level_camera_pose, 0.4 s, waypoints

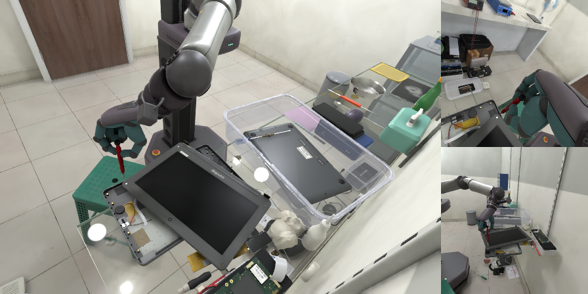R -169 388 347, -13 98 -16, -98 -10 19, 1, tips 18 34 107, 19 55 108, 7 45 63, -10 43 57, -22 42 51. Camera 503, 8 70 71, 99 -12 0
R458597337487598484402490519001t500500500i500500500m500500500r500500500l500500500

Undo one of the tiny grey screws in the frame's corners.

R458599337487598484402490519000t501504498i501495497
